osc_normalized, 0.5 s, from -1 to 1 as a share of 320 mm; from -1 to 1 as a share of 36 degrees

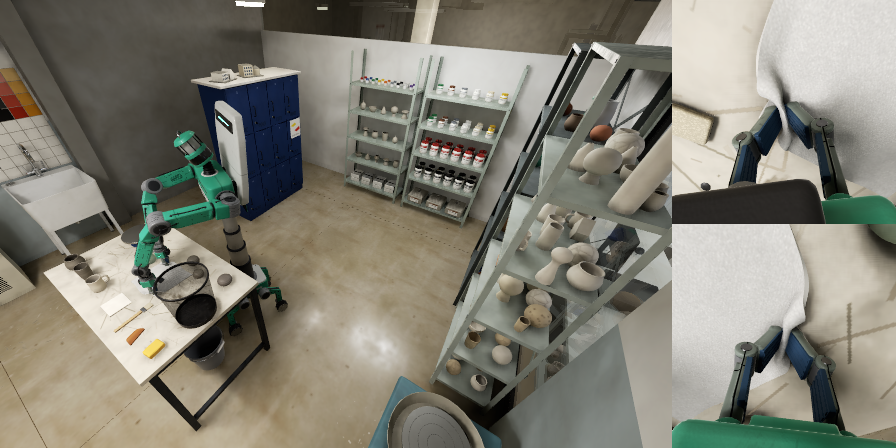R 469 10 13, 1 0 -100, -42 -91 0, 5. L 569 228 13, 0 0 -100, -42 -91 0, 6. Base. Camera 280 1690 1397, -46 -63 -62, -82 57 3

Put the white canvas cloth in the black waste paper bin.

[0.008, 0.014, 0.080, 0.036, -0.013, 0.000, 1.00, -0.006, -0.013, 0.082, -0.027, 0.018, -0.001, 0.89, 0.000, 0.000, 0.000]
